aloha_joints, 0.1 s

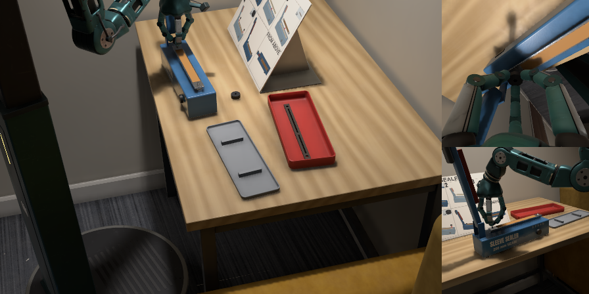R joints -24 1 111 -7 -74 -164, 415 150 122, -3 6 -100, -99 -17 2, 22, tips 0 -20 152, 17 10 152, -16 9 152. Torso joints 812. Base. Camera -358 -1425 1056, 39 69 -61, 85 -53 -5
[-0.427, 0.025, 1.936, -0.117, -1.286, -2.864, 0.15, 0.000, -0.020, 0.152, 0.017, 0.010, 0.152, -0.016, 0.009, 0.152, 0.812, 0.000, 0.000, 0.000]

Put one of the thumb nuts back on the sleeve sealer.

[-0.434, 0.020, 1.921, -0.129, -1.266, -2.859, 0.05, 0.000, -0.009, 0.147, 0.003, 0.001, 0.145, -0.002, 0.002, 0.145, 0.812, 0.000, 0.000, 0.000]
